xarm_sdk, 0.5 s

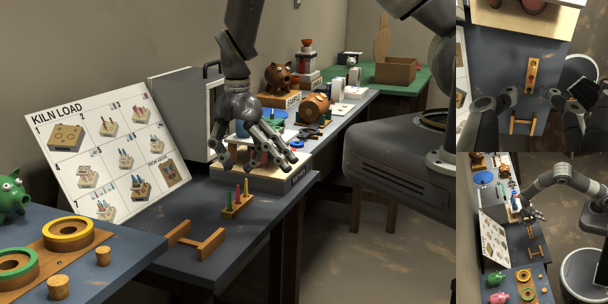R 544 126 118, -2 -2 -100, -77 -64 3, 26, tips 0 -29 176, 30 124 157, 0 21 178, -30 124 157. Base. Camera -431 701 534, 83 -46 -32, -49 -87 0
arm.set_servo_cartesian([544.0, 125.5, 117.5, 178.5, -0.1, -50.5])
arm.set_gripper_position(146)
arm.move_thumb(0.0, -28.5, 176.1)
arm.move_index(30.3, 124.4, 157.0)
arm.move_middle(0.0, 21.0, 178.3)
arm.move_ring(-30.3, 124.4, 157.1)
base.move(0.0, 0.0, 0.0)

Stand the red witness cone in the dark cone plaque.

arm.set_servo_cartesian([540.0, 131.5, 93.6, 178.4, -0.1, -56.6])
arm.set_gripper_position(54)
arm.move_thumb(0.0, -19.6, 173.7)
arm.move_index(30.3, 117.0, 163.7)
arm.move_middle(0.0, 11.5, 175.1)
arm.move_ring(-30.3, 117.3, 162.6)
